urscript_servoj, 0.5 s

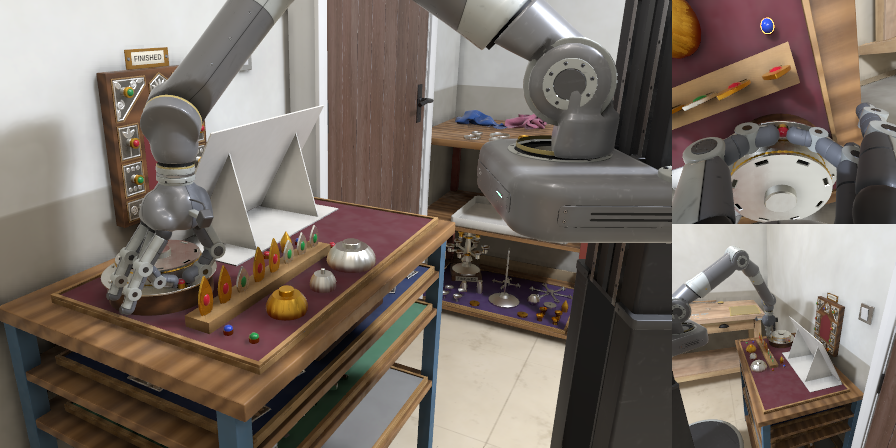R joints 17 50 20 94 -33 43 -37, 657 -17 63, 4 4 -100, 77 63 6, 8, tips 0 -18 158, 30 99 175, 0 13 160, -30 99 175. Torso joints 863. Base. Camera 380 871 486, 2 -94 -34, -100 -2 0
servoj([0.2996, 0.8741, 0.3454, 1.6465, -0.5722, 0.7470, -0.6532])
rq_move(242)
set_thumb([0.000, -0.018, 0.158])
set_index([0.030, 0.099, 0.175])
set_middle([0.000, 0.013, 0.160])
set_ring([-0.030, 0.099, 0.175])
set_torso([0.863])
set_base([0.000, 0.000, 0.0000])

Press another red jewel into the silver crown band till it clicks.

servoj([0.3000, 0.8717, 0.3458, 1.6472, -0.5716, 0.7474, -0.6531])
rq_move(214)
set_thumb([0.000, -0.027, 0.158])
set_index([0.030, 0.106, 0.171])
set_middle([0.000, 0.024, 0.160])
set_ring([-0.030, 0.106, 0.171])
set_base([0.000, 0.000, 0.0003])
